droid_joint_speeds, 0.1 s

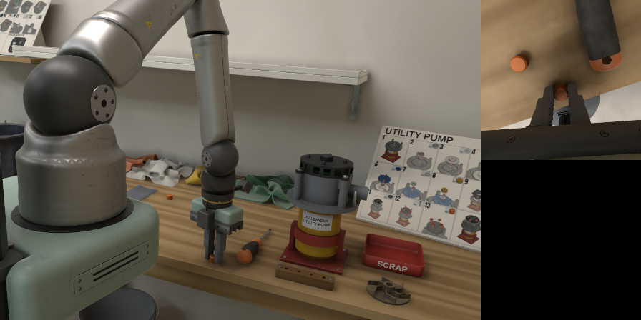R joints -10 49 -17 136 104 13 -99, 360 -39 17, -1 0 -100, -12 -99 0, 17. Torso joints 583. Base. Camera -325 -480 448, 84 48 -25, 51 -86 7

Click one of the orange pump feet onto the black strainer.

[0.02, -0.41, -0.01, 0.09, -1.75, -0.10, 1.75, 1.00, 0.001, 0.000, 0.000, 0.00]
